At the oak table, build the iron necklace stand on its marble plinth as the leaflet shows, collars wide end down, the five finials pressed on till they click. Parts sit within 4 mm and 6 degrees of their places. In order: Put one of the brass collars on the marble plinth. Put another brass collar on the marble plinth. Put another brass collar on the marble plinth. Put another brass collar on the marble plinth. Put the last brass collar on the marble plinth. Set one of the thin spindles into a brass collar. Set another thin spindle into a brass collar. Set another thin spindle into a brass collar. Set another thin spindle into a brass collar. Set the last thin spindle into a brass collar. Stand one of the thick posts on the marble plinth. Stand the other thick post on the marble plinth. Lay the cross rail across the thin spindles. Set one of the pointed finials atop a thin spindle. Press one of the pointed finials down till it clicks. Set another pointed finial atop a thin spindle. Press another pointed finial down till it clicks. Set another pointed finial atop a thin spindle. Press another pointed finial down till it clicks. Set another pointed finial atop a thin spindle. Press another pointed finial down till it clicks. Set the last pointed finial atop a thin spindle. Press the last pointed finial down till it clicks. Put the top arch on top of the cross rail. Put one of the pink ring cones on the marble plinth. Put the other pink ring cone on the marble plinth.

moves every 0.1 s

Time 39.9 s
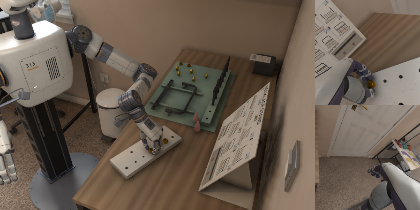C539 R392664386500600500539500408096t515488623i521606624m504606625r487607622l472604602e306638384 L494714446500600500415500553018t515472625i524439626m506439625r490459561l479460555e485686539

Lt500506500i500491500m500493500r500500501l500500501
Lt500503500i500493500r500500502l500500502
Lt501500500i500497499
Lt500498500r500500502l500500502
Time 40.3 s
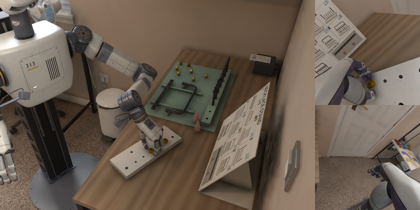C539 R392664386500600500539500408096t515488623i521606624m504606625r487607622l472604602e306638384 L494714446500600500415500553030t515476625i524431626m506432625r490459563l478460557e485686539

L500494501t500499500m500499500r500500502
L501484502
L506476511r500500502l500500501
L515476527500501500500r500501501
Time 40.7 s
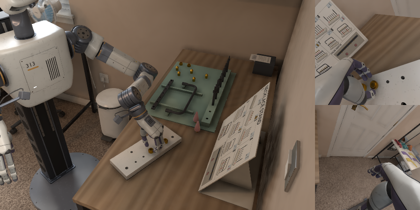C539 R392664386500600500539500408096t515488623i521606624m504606625r487607622l472604602e306638384 L494709447500600500415500553029t515475625i524431625m506431625r490459565l478460558e486684540

L524482543e509483545
L528491552500501500500l501501501e506482557
L529497555500501500500
L528501556
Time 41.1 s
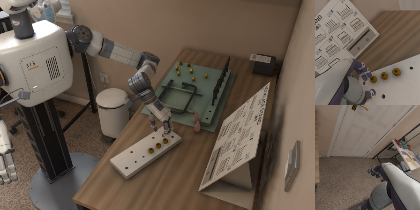C539 R392664386500600500539500408096t515488623i521606624m504606625r487607622l472604602e306638384 L503704462500600500416500554029t515475625i524431625m506431625r490460566l479461559e488678559

L527500555500501500500
L527500556
L526500557500501500500
L525500558
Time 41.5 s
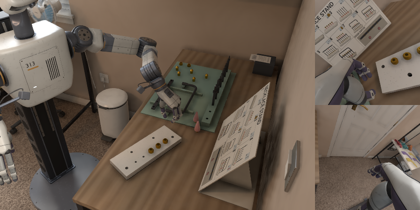C539 R392664386500600500539500408096t515488623i521606624m504606625r487607622l472604602e306638384 L515705486500600500417500556029t515475625i524431625m506431625r490460566l479461560e485668583

L524500558500501500500
L524500558500501500500
L522500558
L522500559500501500500
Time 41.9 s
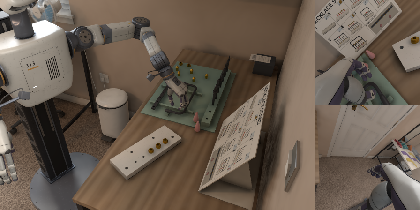C539 R392664386500600500539500408096t515488623i521606624m504606625r487607622l472604602e306638384 L524705509500600500418500557029t515475625i524431625m506431625r490460566l479461560e477648601

L521500559
L520500559500501501500e476446518
L518500559
L518500560500501500500
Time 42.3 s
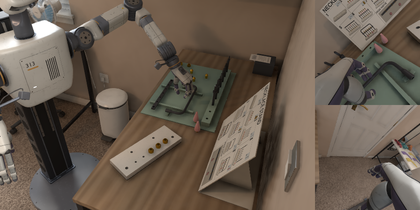C539 R392664386500600500539500408096t515488623i521606624m504606625r487607622l472604602e306638384 L531705531500600500418499558029t515475625i524431625m506431625r490460566l479461560e468626609

L517500561
L517500560
L516500560
L515500561500501500500
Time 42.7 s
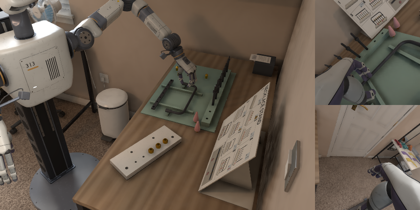C539 R392664386500600500539500408096t515488623i521606624m504606625r487607622l472604602e306638384 L538705555500600500419500558029t515475625i524431625m506431625r490460566l479461560e461616611

L513500561
L512500561500502500500
L511500561
L510500562
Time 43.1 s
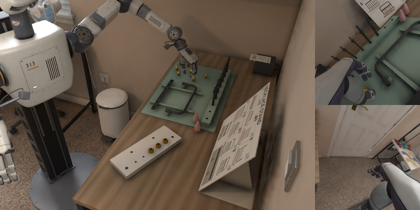C539 R392664386500600500539500408096t515488623i521606624m504606625r487607622l472604602e306638384 L543705578500600500420500559029t515475625i524431625m506431625r490460566l479461560e455621617

L509501561500501500500
L508501561
L508501561500501500500
L507500562501501500500
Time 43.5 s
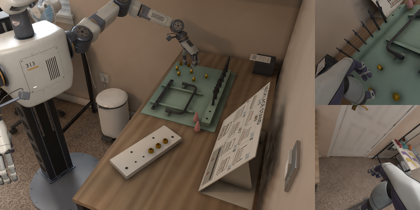C539 R392664386500600500539500408096t515488623i521606624m504606625r487607622l472604602e306638384 L546705602500600499420500560029t515475625i524431625m506431625r490460566l479461560e453628620

L506503559
L505511553501501500500e511523496
L503517539e512527497
L502520521e509522497
